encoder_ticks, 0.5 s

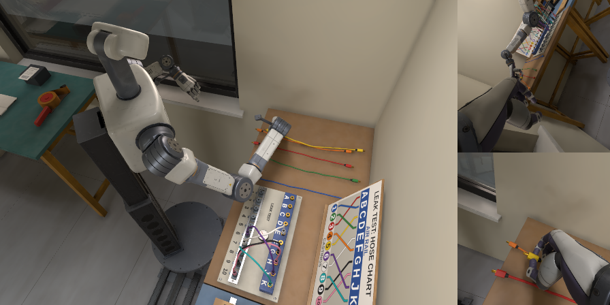R joints 34 12 -36 76 51 -64 -9, 577 1 54, -21 23 -95, 74 67 0, 0, tips 18 35 106, 18 57 108, 6 45 62, -10 42 56, -22 41 51. L joints -32 36 31 119 96 -77 -90, 326 337 117, 34 -19 -92, -18 95 -26, 11, tips 15 -29 124, 15 -65 125, 7 -44 74, -10 -40 66, -21 -39 59. Torso joints 848. Base. Camera 82 -805 1203, 19 56 -81, 90 -42 -8
2434,2180,1637,2908,2633,1315,1947,0,18,35,106,18,57,108,6,45,62,-10,42,56,-22,41,51,1679,2457,2404,3397,3137,1170,1026,11,15,-29,124,15,-65,125,7,-44,74,-10,-40,66,-21,-39,59,848,0,0,2048

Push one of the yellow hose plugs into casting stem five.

2434,2180,1637,2908,2633,1315,1947,0,21,60,88,25,31,88,6,44,63,-11,42,56,-22,42,52,1678,2457,2405,3397,3138,1169,1026,10,14,-29,124,15,-66,125,7,-44,75,-10,-40,65,-21,-39,59,848,0,0,1882
